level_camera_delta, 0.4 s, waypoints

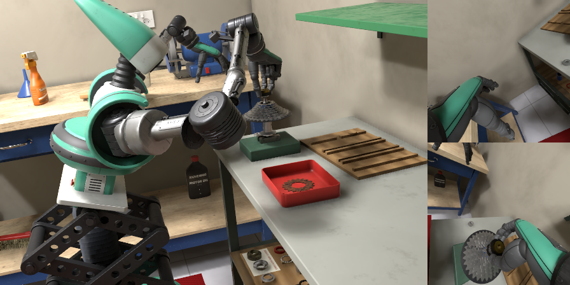R 104 311 1319, 0 100 1, 53 -1 85, 33, tips 15 22 124, 24 70 125, 6 72 125, -10 43 56, -22 42 51. L -40 331 1696, 0 100 -1, -97 0 -23, 96, tips 15 12 123, 21 -106 124, 4 -106 125, -13 -107 122, -28 -104 102. Base. Camera 1315, -4 32 95, 99 12 0

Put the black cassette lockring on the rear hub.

R500518500500500500485t501520495i498491498m500490497r500499500l500500501 L500500500 B500500500
